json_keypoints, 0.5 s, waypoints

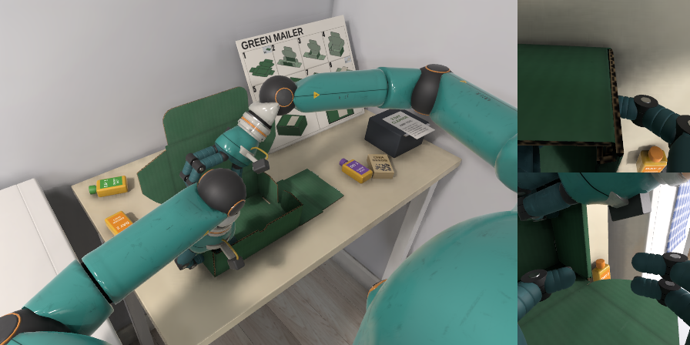R 533 55 131, 4 75 -66, -2 66 75, 46, tips 0 -33 131, 12 31 130, -12 30 130. L 486 86 15, 30 2 -95, 1 100 3, 4, tips 0 11 128, 12 -10 130, -12 -10 130. Base. Camera 62 297 617, 60 -49 -64, -62 -78 2
{"right": {"points": [528.7, -35.7, 209.7, 533.9, 33.1, 106.1, 532.3, 76.4, 155.8], "thumb": [0.0, -32.6, 130.7], "index": [11.5, 30.5, 130.5], "middle": [-11.5, 30.4, 130.4]}, "left": {"points": [449.8, 82.9, 128.9, 486.3, 97.9, 15.0, 486.2, 73.7, 14.3], "thumb": [0.0, 10.9, 128.1], "index": [11.5, -10.4, 129.5], "middle": [-11.5, -10.3, 129.6]}, "base": [0.0, 0.0, 0.000]}

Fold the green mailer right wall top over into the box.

{"right": {"points": [516.7, -132.8, 250.2, 520.3, -82.7, 136.1, 519.1, -30.5, 179.0], "thumb": [0.0, -33.0, 129.7], "index": [11.5, 31.9, 130.3], "middle": [-11.5, 31.8, 130.3]}, "left": {"points": [449.7, 82.9, 128.3, 486.2, 95.9, 14.3, 486.0, 75.9, 13.8], "thumb": [0.0, -5.8, 115.9], "index": [11.5, 5.7, 120.9], "middle": [-11.5, 4.5, 120.4]}}
